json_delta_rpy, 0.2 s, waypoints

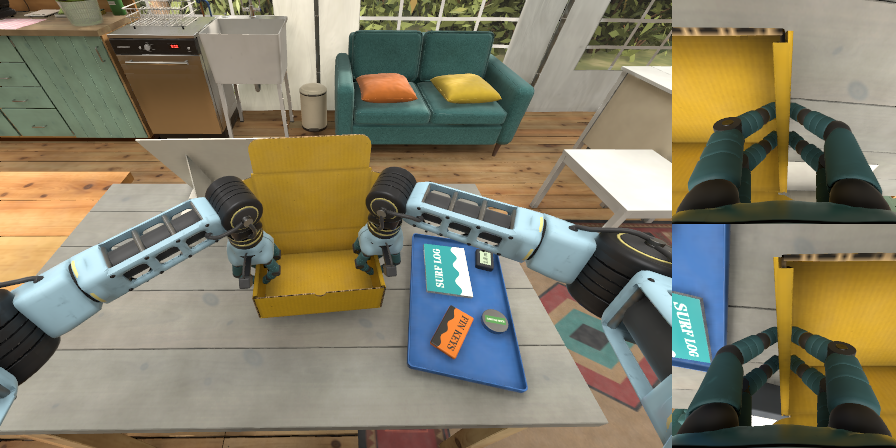R 503 -121 876, 14 0 -99, 0 100 -1, 3, tips 18 -9 130, 19 10 130, -19 10 131, -19 -9 130. L 503 125 874, 14 0 -99, 1 100 0, 2, tips 18 9 131, 19 -10 131, -19 -10 131, -19 9 130. Base. Head -6 46. Camera 119 8 1394, 70 -8 -71, -10 -99 1

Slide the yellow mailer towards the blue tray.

{"right": {"position": {"x": 1.8, "y": -2.2, "z": -2.0}, "rotation": {"roll": 0.2, "pitch": 0.3, "yaw": -0.1}, "grip": 0.00, "thumb": {"thumb_x": 0.0, "thumb_y": 25.0, "thumb_z": -15.0}, "index": {"index_x": 0.0, "index_y": -36.4, "index_z": -26.3}, "middle": {"middle_x": 0.0, "middle_y": -37.5, "middle_z": -27.7}, "ring": {"ring_x": 0.0, "ring_y": 35.6, "ring_z": -26.3}}, "left": {"position": {"x": 1.8, "y": -2.2, "z": 0.0}, "rotation": {"roll": 0.2, "pitch": 0.2, "yaw": 0.1}, "grip": 0.00, "thumb": {"thumb_x": 0.0, "thumb_y": -26.8, "thumb_z": -17.0}, "index": {"index_x": 0.0, "index_y": 38.1, "index_z": -28.5}, "middle": {"middle_x": 0.0, "middle_y": 37.0, "middle_z": -28.5}, "ring": {"ring_x": 0.0, "ring_y": -35.8, "ring_z": -27.1}}}
